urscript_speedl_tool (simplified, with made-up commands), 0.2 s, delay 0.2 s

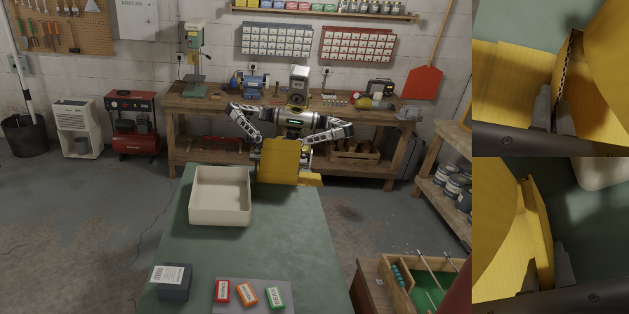R 181 1045 1609, -4 89 -46, -100 0 8, 10. L 414 1048 1584, -3 88 -47, -100 0 7, 3. Base. Camera 1926, 2 50 86, 100 -5 0

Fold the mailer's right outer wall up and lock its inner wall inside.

right: speedl(in_tool([0.000, 0.000, 0.000, 0.00, 0.00, 0.00]), a=5)
right: rq_move(236)
left: speedl(in_tool([0.000, 0.000, 0.000, 0.00, 0.00, 0.00]), a=5)
left: rq_move(214)
set_base([0.000, 0.000, 0.00])
